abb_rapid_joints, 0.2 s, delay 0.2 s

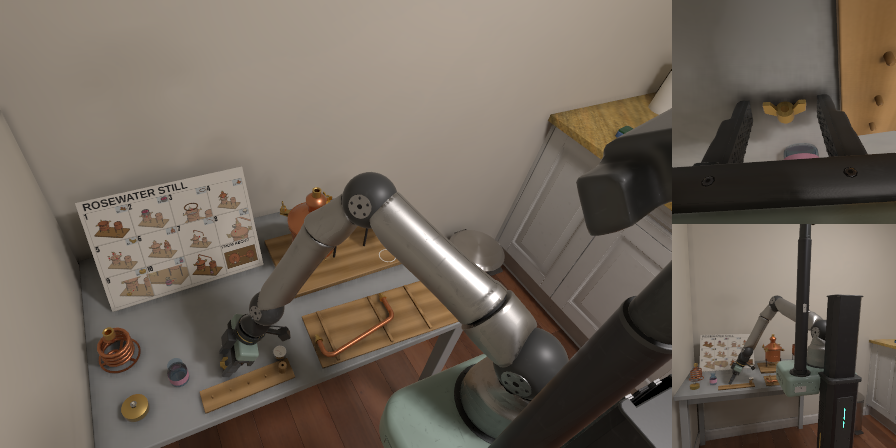R joints -24 64 24 100 9 -1 -59, 427 444 17, 7 46 -88, -99 15 0, 53. Torso joints 576. Base. Camera -132 495 1038, 62 -35 -70, -41 -91 9
MoveAbsJ [-24.0,63.9,23.7,100.4,8.5,-1.1,-58.8], vmax, fine, tool0;
g_MoveTo 52.5;
Set_torso [576.2];
Set_base [0.0,0.0,0.0];

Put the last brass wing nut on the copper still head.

MoveAbsJ [-24.0,63.9,23.7,100.2,8.7,-0.7,-58.5], vmax, fine, tool0;
g_MoveTo 38.5;
Set_base [-0.2,0.0,0.0];
